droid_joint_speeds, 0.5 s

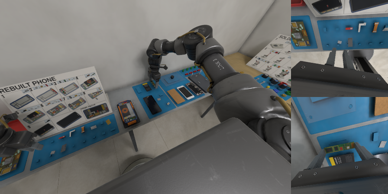R joints 100 25 -126 66 -64 20 40, 638 -325 33, 0 0 -100, -100 -3 0, 92. L joints 120 55 -126 130 -71 6 -33, 402 362 105, 0 0 -100, -24 -97 0, 22. Torso joints 634. Base. Camera 121 -31 564, 59 -26 -77, -40 -92 0

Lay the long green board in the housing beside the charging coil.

[0.01, -0.05, 0.31, 0.72, -0.14, -0.34, 0.71, 0.18, 0.00, 0.00, 0.00, 0.00, 0.00, 0.00, 0.00, 0.80, 0.000, 0.000, 0.000, 0.000]
